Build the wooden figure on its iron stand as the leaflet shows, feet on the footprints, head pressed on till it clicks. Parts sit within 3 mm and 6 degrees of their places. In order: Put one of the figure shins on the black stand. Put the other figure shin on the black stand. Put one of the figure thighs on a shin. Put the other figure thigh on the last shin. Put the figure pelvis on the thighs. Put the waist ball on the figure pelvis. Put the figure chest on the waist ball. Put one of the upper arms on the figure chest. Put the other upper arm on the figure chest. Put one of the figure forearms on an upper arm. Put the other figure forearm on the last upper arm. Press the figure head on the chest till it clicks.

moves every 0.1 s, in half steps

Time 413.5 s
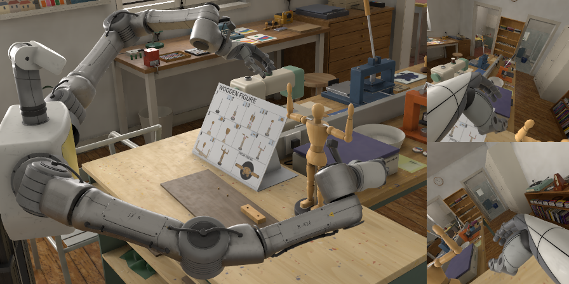C524 R587664572499539592600500501038t514523634i526578636m507578635r489543571e486663488 L534627676566567468459497409047t513481634i525418635m507418636r489457571e415596713

done
